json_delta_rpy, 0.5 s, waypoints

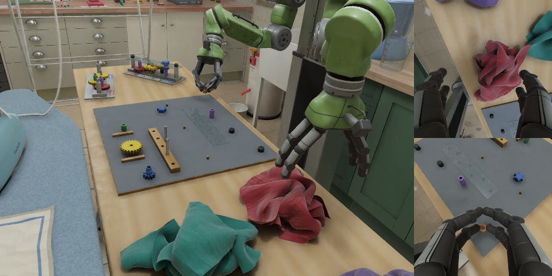R 357 -58 66, 36 46 -81, 78 -62 0, 0, tips 18 -6 146, 18 7 146, -18 13 147, -18 -14 146. L 376 536 122, 0 0 -100, 95 -32 0, 126, tips 18 74 147, 18 -74 147, -18 -74 147, -18 74 147. Base. Camera 787 893 454, -37 -79 -49, -91 40 4

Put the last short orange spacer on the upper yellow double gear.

{"right": {"position": {"x": 175.9, "y": -40.1, "z": 30.5}, "rotation": {"roll": -0.2, "pitch": -0.1, "yaw": -21.6}, "thumb": {"thumb_x": 0.0, "thumb_y": 2.3, "thumb_z": -0.3}, "index": {"index_x": 0.0, "index_y": -3.0, "index_z": -1.4}, "middle": {"middle_x": 0.0, "middle_y": -5.8, "middle_z": -1.8}, "ring": {"ring_x": 0.0, "ring_y": 4.8, "ring_z": -1.4}}, "left": {"position": {"x": 0.6, "y": 0.0, "z": -0.3}}, "base": {"forward": 0.1, "left": 0.0, "turn_left": 0.0}}
